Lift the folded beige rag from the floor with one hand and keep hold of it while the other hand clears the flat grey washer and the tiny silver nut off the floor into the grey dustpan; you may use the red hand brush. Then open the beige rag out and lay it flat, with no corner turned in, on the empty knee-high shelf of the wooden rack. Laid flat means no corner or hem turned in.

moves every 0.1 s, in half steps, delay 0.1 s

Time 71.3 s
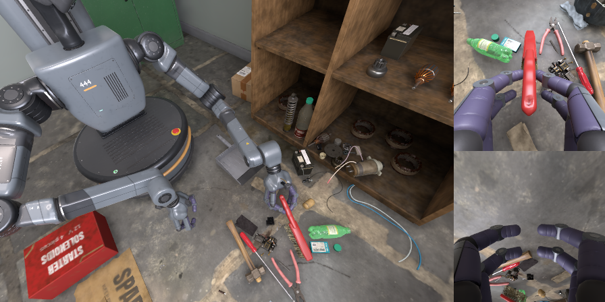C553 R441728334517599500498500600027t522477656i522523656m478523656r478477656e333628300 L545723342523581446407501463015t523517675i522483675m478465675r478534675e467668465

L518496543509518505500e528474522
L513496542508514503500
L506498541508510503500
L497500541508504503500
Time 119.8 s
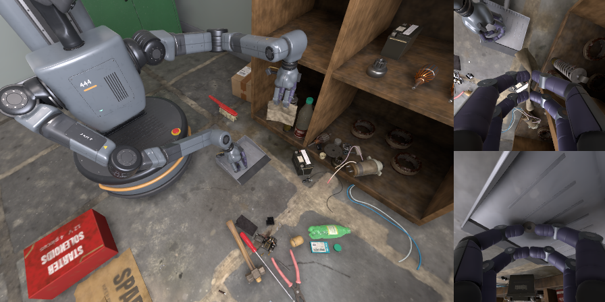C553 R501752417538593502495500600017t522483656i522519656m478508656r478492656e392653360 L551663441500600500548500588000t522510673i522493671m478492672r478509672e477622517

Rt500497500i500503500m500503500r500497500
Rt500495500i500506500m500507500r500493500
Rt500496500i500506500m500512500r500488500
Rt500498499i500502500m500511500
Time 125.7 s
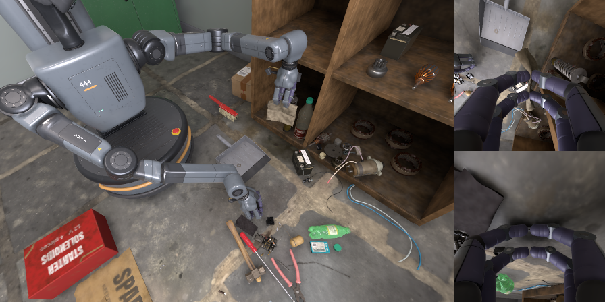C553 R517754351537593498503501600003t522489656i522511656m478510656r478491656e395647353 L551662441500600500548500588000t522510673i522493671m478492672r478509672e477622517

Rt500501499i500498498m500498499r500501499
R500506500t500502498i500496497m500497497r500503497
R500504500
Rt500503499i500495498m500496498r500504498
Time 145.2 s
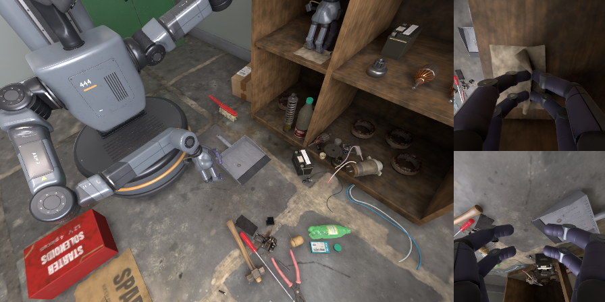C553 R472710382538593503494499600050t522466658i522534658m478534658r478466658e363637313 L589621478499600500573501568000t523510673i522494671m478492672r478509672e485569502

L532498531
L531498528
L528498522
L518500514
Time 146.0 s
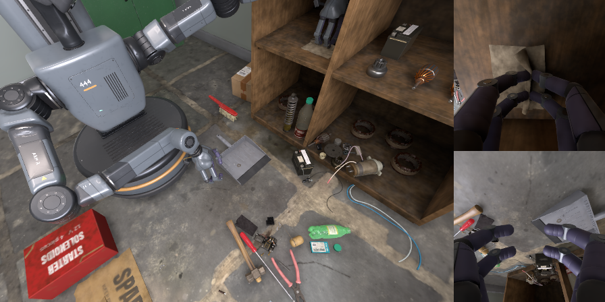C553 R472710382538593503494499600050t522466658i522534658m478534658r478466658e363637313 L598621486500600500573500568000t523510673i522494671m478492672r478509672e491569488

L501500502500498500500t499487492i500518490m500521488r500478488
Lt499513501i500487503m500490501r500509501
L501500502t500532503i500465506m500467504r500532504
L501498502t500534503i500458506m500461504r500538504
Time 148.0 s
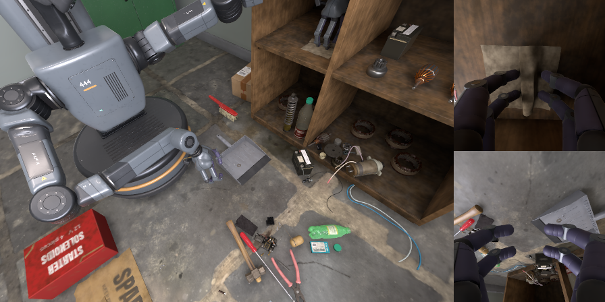C553 R472710382538593503494499600050t522466658i522534658m478534658r478466658e363637313 L600621488500600500573501569039t522530675i522472675m478472675r478527675e494572481

L504504503
L504504503
hold
hold
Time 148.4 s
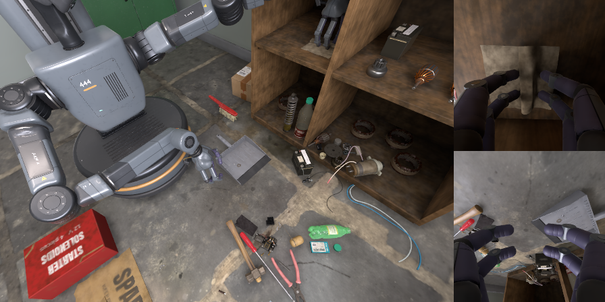C553 R472710382538593503494499600050t522466658i522534658m478534658r478466658e363637313 L601621489500600500573500569039t522529675i522471675m478472675r478528675e495573478

Lt500516501i500488501m500488501r500513501
Li500485501m500485501r500515501
Li500485501m500485501r500515501
Li500489500m500489500
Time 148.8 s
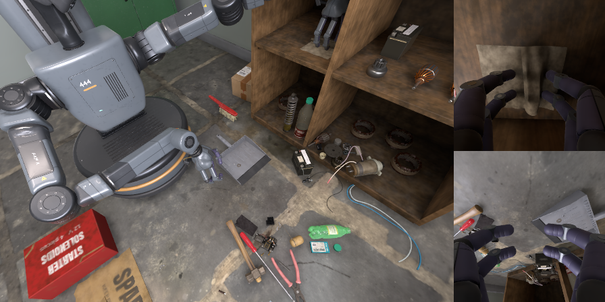C553 R472710382538593503494499600050t522466658i522534658m478534658r478466658e363637313 L601621489500600500573500569061t522542676i522462676m478462676r478538676e495573478

L503506501
hold
hold
L500506500
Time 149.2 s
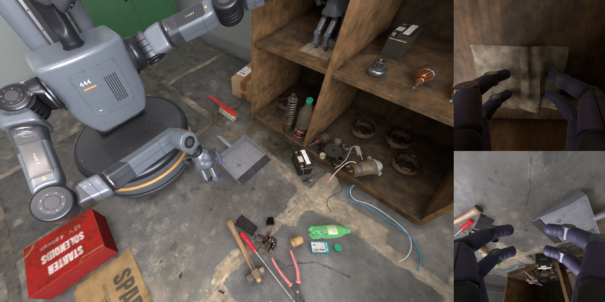C553 R472710382538593503494499600050t522466658i522534658m478534658r478466658e363637313 L601621489500600500573500569070t522544676i522455675m478455676r478542676e495574477

hold
hold
Lt500510500i500489501m500489501r500512501
hold
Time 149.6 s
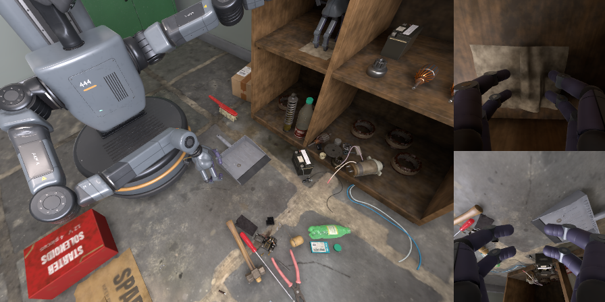C553 R472710382538593503494499600050t522466658i522534658m478534658r478466658e363637313 L601621489500600500573500569071t522545676i522454675m478455676r478542676e495574478

Lm500490500r500511500
hold
hold
hold
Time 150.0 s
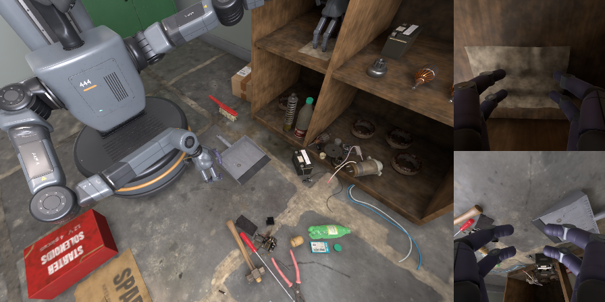C553 R472710382538593503494499600050t522466658i522534658m478534658r478466658e363637313 L601621489500600499573500569089t522554676i522446676m478445676r478551676e495574478

hold
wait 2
L499486498502500499500
L496472495504502498500
L492470493503502496500
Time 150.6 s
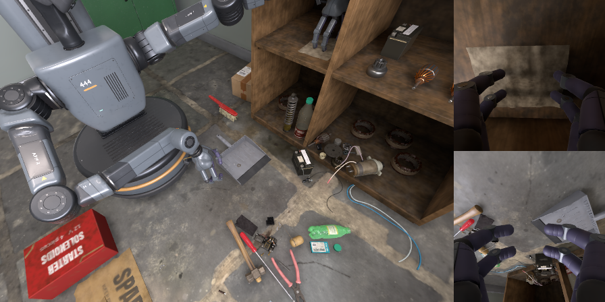C553 R472710382537593503494499600050t522466658i522534658m478534658r478466658e363637313 L601619489500600500573500569091t522554676i522444676m478444676r478554676e495573478

L489484490503500496500
L488498488503500496500
L491500491
hold
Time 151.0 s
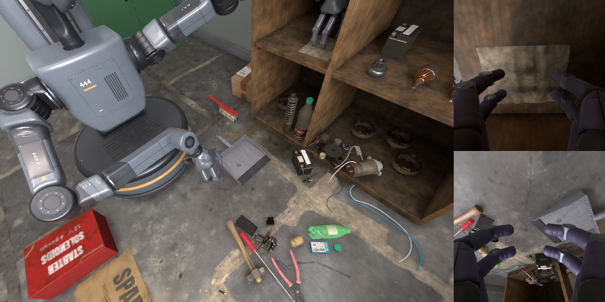C553 R472710382538593503494499600050t522466658i522534658m478534658r478466658e363637313 L598616487502600503573496568091t522554676i522444676m478444676r478554676e490567488

hold
L487496491503500496500
L474490477506500493500e474498567
L468486469507500492500e473506565
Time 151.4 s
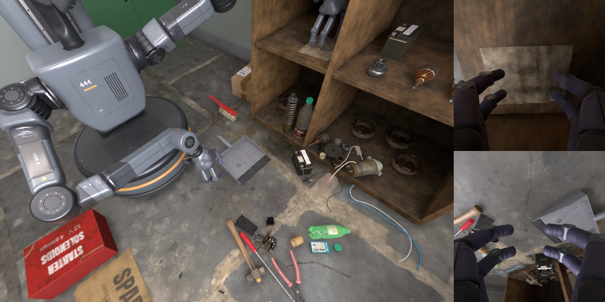C553 R472710382538593503494499600050t522466658i522534658m478534658r478466658e363637313 L596616485504600504573494568091t522554676i522444676m478444676r478554676e488567493

L464490466509500491500e475514560
L461490463508500489500e477518555
L457488460508500489500e479516545
L447484452511500490500e481522540
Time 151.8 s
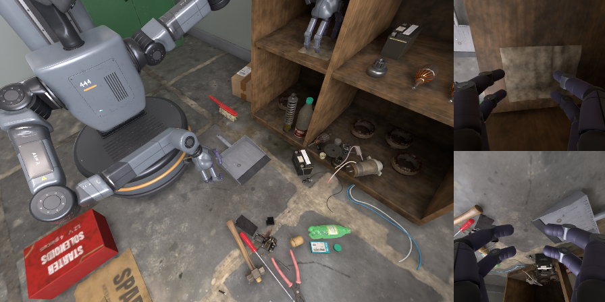C553 R472710382538593503494499600050t522466658i522534658m478534658r478466658e363637313 L589613477513599511572483567091t522554676i522444676m478444676r478554676e482569508

L437480441512500488500e487522533
L430478435511500490500
L427476433509500491500
L427476433506500495500e480462505
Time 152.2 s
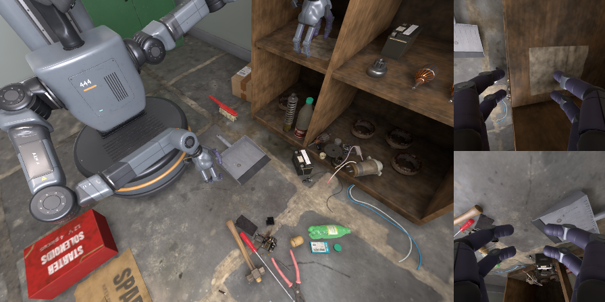C553 R472710382538593503494499600050t522466658i522534658m478534658r478466658e363637313 L575608464522596520570471565091t522554676i522444676m478444676r478554676e478574515

L425476433504500498500e474436497
L426472435502500499500e478440490
L431476437503500501500e477438484
L442480447e481446482
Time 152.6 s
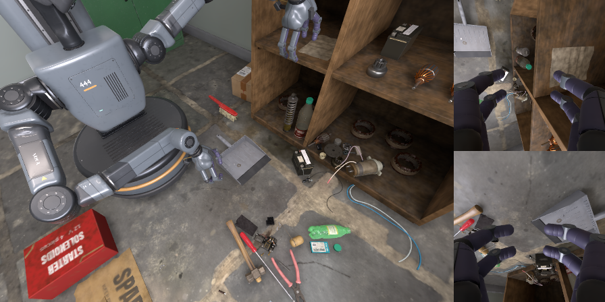C553 R472710382538593503494499600050t522466658i522534658m478534658r478466658e363637313 L559603450525594523568466564091t522554676i522444676m478444676r478554676e473565516

L457482460
L476492476
L490498489498500501500
hold
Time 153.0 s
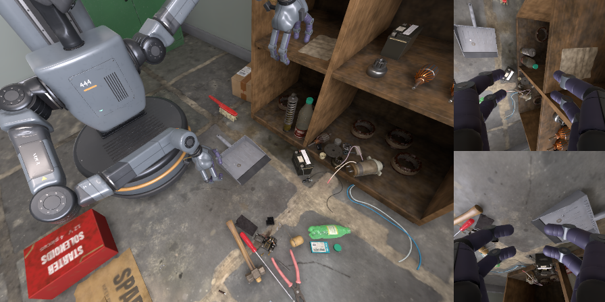C553 R472710382538593503494499600050t522466658i522534658m478534658r478466658e363637313 L551600442525594524568465564091t522554676i522444676m478444676r478554676e471557513

hold
hold
hold
hold
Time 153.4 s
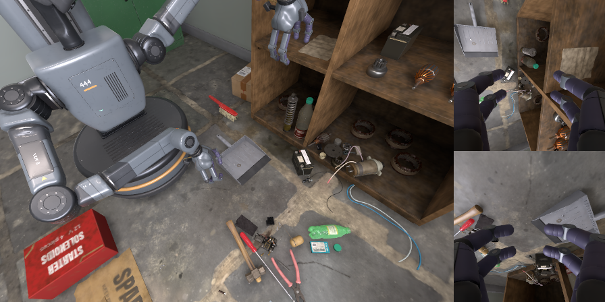C553 R472710382538593503494499600050t522466658i522534658m478534658r478466658e363637313 L551600442525594523568466564091t522554676i522444676m478444676r478554676e471557513

hold
hold
hold
hold
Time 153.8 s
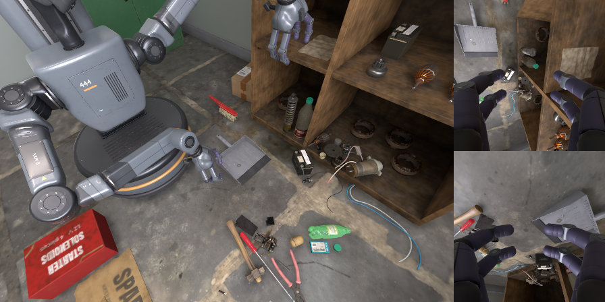C553 R472710382538593503494499600050t522466658i522534658m478534658r478466658e363637313 L551600442525594523568466564091t522554676i522444676m478444676r478554676e471557513

hold
hold
hold
hold
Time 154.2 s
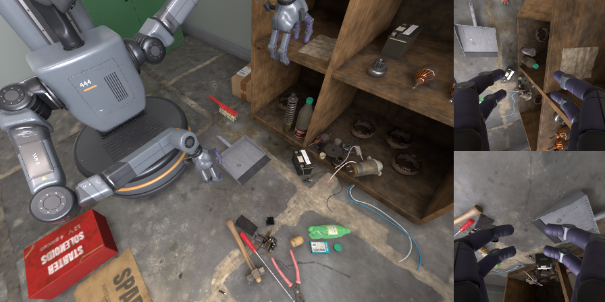C553 R472710382538593503494499600050t522466658i522534658m478534658r478466658e363637313 L551600442525594523568466564091t522554676i522444676m478444676r478554676e471557513

done
